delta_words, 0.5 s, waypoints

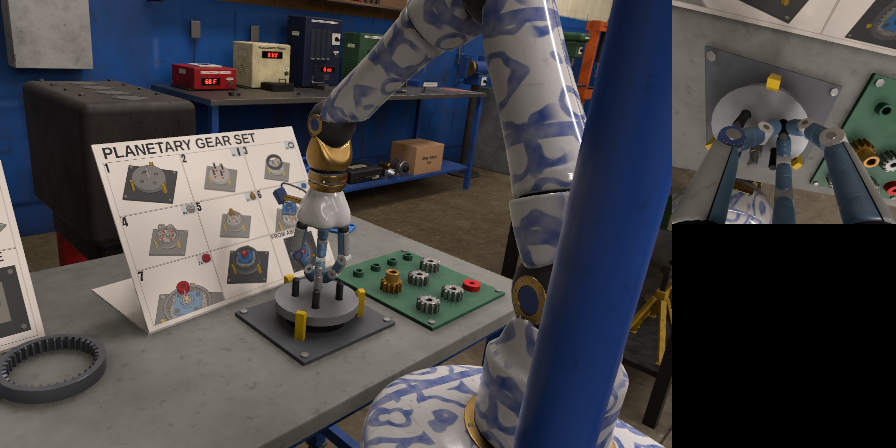R 0 380 832, -1 100 0, 88 1 48, 9, tips 0 -12 147, 10 6 147, -12 6 146. Base. Camera 444, 2 33 94, 100 -7 0

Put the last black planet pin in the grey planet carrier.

R left 7 up 34 near 13 open 22t500487500i511507500m489506500 B500500500
